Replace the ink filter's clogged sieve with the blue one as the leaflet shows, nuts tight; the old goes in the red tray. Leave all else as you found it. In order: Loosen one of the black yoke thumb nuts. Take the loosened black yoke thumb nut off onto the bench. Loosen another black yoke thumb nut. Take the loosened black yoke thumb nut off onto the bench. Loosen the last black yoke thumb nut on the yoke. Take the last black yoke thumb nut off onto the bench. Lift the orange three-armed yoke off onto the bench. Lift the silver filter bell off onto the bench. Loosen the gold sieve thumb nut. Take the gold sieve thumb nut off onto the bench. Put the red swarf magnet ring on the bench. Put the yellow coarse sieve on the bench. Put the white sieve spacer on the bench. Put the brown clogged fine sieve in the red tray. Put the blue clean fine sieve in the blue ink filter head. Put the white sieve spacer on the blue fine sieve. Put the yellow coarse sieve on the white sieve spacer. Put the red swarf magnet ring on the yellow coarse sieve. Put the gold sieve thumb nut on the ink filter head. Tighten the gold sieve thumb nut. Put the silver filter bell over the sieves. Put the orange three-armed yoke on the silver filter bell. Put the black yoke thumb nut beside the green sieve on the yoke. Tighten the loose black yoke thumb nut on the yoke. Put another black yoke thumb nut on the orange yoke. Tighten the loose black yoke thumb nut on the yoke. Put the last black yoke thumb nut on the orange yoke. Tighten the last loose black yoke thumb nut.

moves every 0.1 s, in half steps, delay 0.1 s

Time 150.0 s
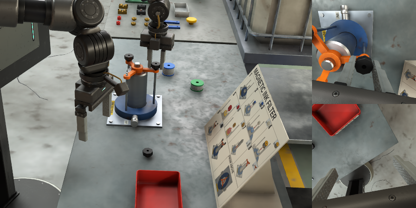C532 R471671489500600500461500408110e409591482 L510692616500600500599500487033e490601671

L500498500500364500500
L500498500500364500500
L500498500500366500500
L500498500500364500500e501500498
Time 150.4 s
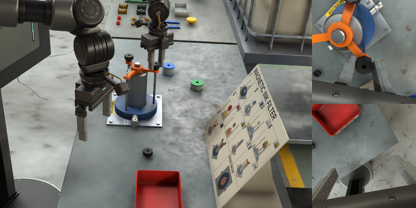C532 R471671490500600500461500408110e409591482 L510692616500600500571500570033e492605672

L500498500501364498500e497490495
L500498500501362498500
L500498500500364500500e502504501
L500498500500366500500e497492497
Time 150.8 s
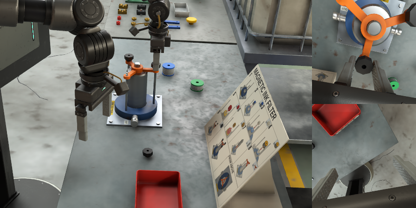C532 R471670490500600500461500408110e409590482 L510692616500600500489500599033e492605672

L500498500500364500500
L500498500500364500500e500502500
L500498500500364500500e500502500
L500498500500366500500e495492496
